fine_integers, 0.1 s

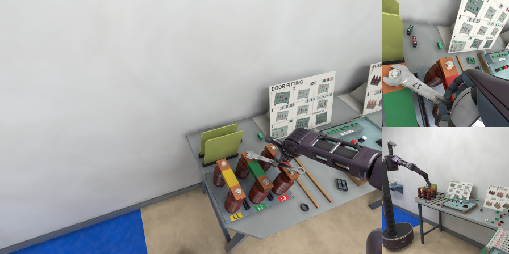R 445 -389 184, -20 26 -94, 68 -65 -33, 5, tips 14 26 91, 15 49 90, 5 38 53, -9 36 48, -18 32 46. Base. Head -9 49. Camera 129 -17 821, 65 -10 -75, -15 -99 0
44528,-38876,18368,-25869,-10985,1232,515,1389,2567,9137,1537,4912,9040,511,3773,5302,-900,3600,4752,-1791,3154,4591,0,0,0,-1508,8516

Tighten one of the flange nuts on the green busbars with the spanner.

43523,-37875,18387,-26559,-9020,887,0,1567,3417,8646,1659,4215,8753,511,3726,5354,-867,3572,4707,-1740,3154,4615,3,1,-1,-1508,8516
